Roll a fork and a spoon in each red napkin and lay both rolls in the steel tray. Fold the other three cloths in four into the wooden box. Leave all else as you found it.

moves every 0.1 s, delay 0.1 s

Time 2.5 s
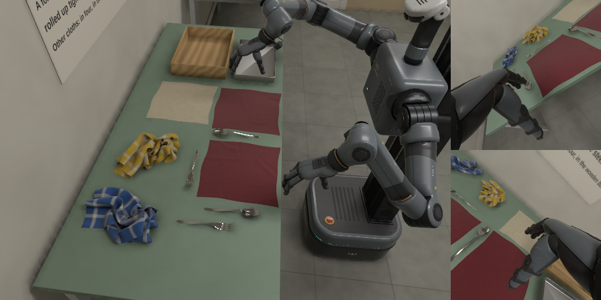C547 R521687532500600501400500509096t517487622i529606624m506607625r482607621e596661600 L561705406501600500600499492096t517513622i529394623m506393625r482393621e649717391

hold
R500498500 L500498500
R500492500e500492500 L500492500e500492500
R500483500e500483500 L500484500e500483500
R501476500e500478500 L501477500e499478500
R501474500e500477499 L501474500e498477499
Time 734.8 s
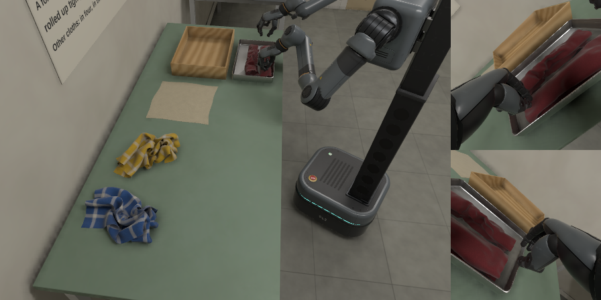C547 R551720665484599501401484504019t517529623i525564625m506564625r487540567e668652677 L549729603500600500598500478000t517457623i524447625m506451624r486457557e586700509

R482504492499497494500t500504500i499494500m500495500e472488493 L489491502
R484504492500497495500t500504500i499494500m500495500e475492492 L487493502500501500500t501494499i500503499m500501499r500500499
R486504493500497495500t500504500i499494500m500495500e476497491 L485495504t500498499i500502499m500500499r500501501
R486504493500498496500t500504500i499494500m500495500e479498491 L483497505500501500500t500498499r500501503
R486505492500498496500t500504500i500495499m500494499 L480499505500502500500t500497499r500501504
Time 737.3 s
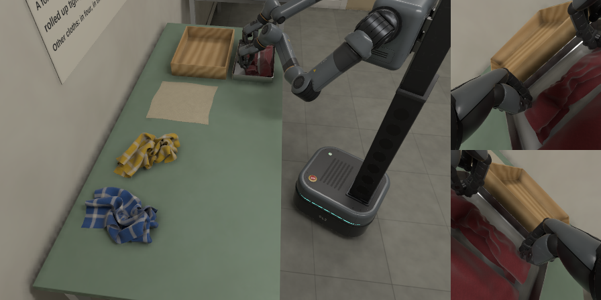C547 R532731656500600500400500494000t516541623i524551625m506548624r486543557e641652661 L526731608500600500597500475000t517458623i524447625m506451624r487459561e578695515

R500504500 L500504500m500505498
R500503500 Lr500499497
L500501500
Lt501490497
Lr500500499
hold
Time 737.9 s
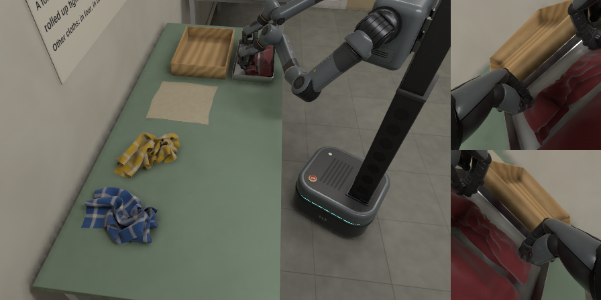C547 R532733656500600500400500494000t516541623i524551625m506548624r486543557e641653661 L526733608500600500597500475000t517457623i524447625m506452624r486457557e578695515

hold
hold
R500499499
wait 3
R501502500 L500502500
R501503500 L501504500
R500503500 L501504500
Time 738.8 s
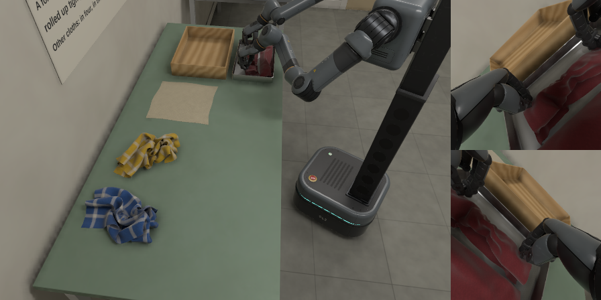C547 R533733656500600500400500494000t516541623i524551625m506548624r486543557e641653661 L526733608500600500597500475000t517457623i524447625m506452624r486458556e578695515

hold
hold
hold
L500500500
hold
hold
L500500500
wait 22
R502500500 L501500500
R503500500 L503500499
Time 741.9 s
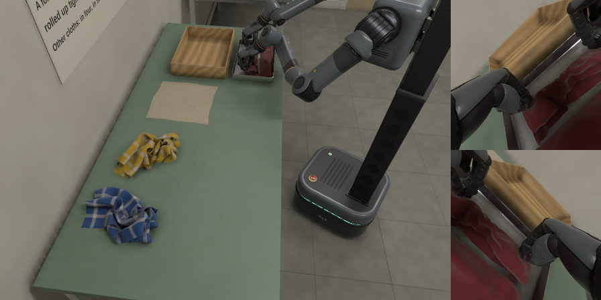C547 R533733656500600500400500494000t516541623i524551625m506548624r486543557e641653661 L526734608500600500597500475000t517457623i524447625m506452624r486458556e578695515

R504501500 L505501499
R505501499 L506501500
R506501499 L506500500
R506500500 L506500500
R506500500 L507500499
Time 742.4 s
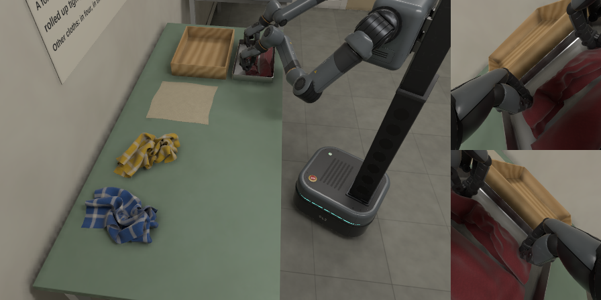C547 R535734656500600500400500494000t516541623i524551625m506548624r486543557e643653663 L529734608500600500597500475000t517457623i524447625m506452624r486458556e579696515

R506500499 L507500499
R506501500 L506500499
R506500499 L506500500
R506500499 L507500500
R506500500 L506500499
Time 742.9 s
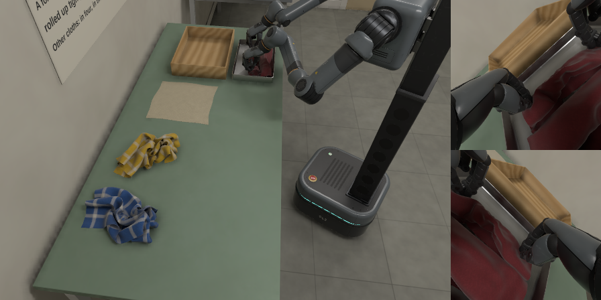C547 R538734655500600500400500494000t516541623i524551625m506548624r486543557e645653665 L532734607500600500597500475000t517457623i524447625m506452624r486458556e580697514

R505500500 L505500499
R503500499 L503500500
L502500500
hold
hold
hold
